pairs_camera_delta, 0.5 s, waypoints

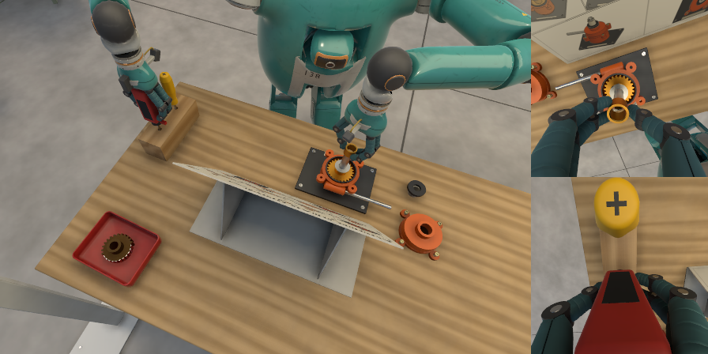R -291 -172 760, -3 51 86, 92 34 -17, 35, tips 0 -25 145, 12 27 147, -12 27 146. L 204 -68 711, -3 50 87, -74 -60 32, 19, tips 0 18 145, 12 -18 146, -12 -17 147. Base. Camera 727, 3 -50 -87

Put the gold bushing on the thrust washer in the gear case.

R: position x=+0 y=-1 z=-1 grip=-15 thumb thumb_x=+0 thumb_y=+30 thumb_z=-13 index index_x=+0 index_y=-27 index_z=-10 middle middle_x=+0 middle_y=-26 middle_z=-9 | L: position x=-1 y=+6 z=+10 grip=-15 thumb thumb_x=+0 thumb_y=-10 thumb_z=-4 index index_x=+0 index_y=+7 index_z=-2 middle middle_x=+0 middle_y=+9 middle_z=-3 | base forward=+0 left=+0 turn_left=+0.0
